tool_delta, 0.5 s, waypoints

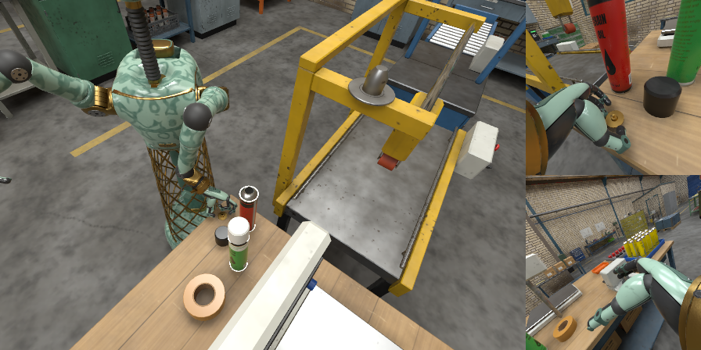R -538 486 295, 92 33 -22, -22 -4 -98, 81, tips 13 -10 103, 18 89 104, 3 90 105. L -80 782 439, 12 85 -52, -97 0 -23, 28, tips 13 -11 91, 13 -67 91, 5 -37 62. Camera 793, 6 78 62, 100 -7 0

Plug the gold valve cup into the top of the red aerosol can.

R500500500500500500500 L497500508500500500500t500500500i500500499m500500500
